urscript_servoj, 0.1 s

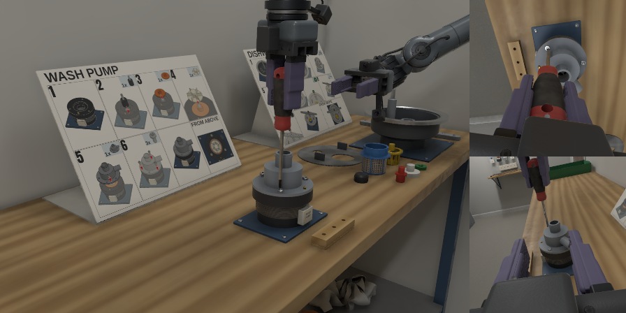R joints 54 71 -88 103 -6 56 51, 415 -186 217, 0 100 -6, 100 0 0, 46. L joints 124 16 -125 118 -54 18 -101, 400 77 235, 0 0 -100, 95 -32 0, 33. Torso joints 586. Base. Camera -4 689 374, 61 -73 -31, -77 -64 0
servoj([0.9353, 1.2436, -1.5371, 1.7985, -0.0989, 0.9790, 0.8858]) # right
rq_move(131) # right
servoj([2.1602, 0.2823, -2.1864, 2.0640, -0.9398, 0.3071, -1.7644]) # left
rq_move(166) # left
set_torso([0.586])
set_base([0.000, 0.000, 0.0000])

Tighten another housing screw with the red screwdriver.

servoj([2.1259, 0.3051, -2.1444, 2.0578, -0.9911, 0.2959, -1.2840]) # left
rq_move(255) # left
set_base([0.000, 0.000, -0.0001])
